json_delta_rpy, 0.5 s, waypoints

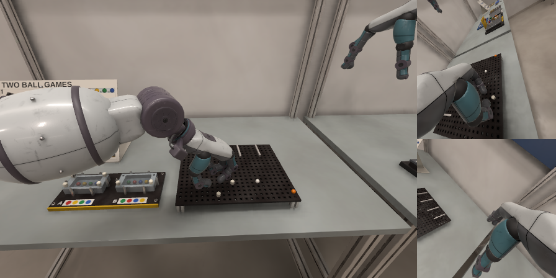R 602 -677 1137, 0 0 -100, 100 0 0, 119, tips 21 -14 152, 30 130 154, 6 130 155. L 614 -201 874, 0 1 -100, -8 100 1, 6, tips 24 -39 133, 26 -78 136, 8 -54 92. Base. Head -23 31. Camera 262 -36 1247, 79 -34 -52, -39 -92 0

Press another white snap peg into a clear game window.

{"right": {"position": {"x": 0.2, "y": 0.8, "z": 0.4}, "rotation": {"roll": 0.0, "pitch": -0.1, "yaw": 0.0}, "thumb": {"thumb_x": -0.1, "thumb_y": 0.1, "thumb_z": 0.0}}, "left": {"position": {"x": -8.5, "y": -11.1, "z": -22.1}, "rotation": {"roll": -0.7, "pitch": 0.3, "yaw": 2.9}, "thumb": {"thumb_x": 0.0, "thumb_y": 0.7, "thumb_z": -0.3}, "index": {"index_x": 0.0, "index_y": 0.5, "index_z": -0.1}, "middle": {"middle_x": -0.1, "middle_y": -0.2, "middle_z": -0.4}}, "base": {"forward": -0.1, "left": 0.0, "turn_left": 0.0}}
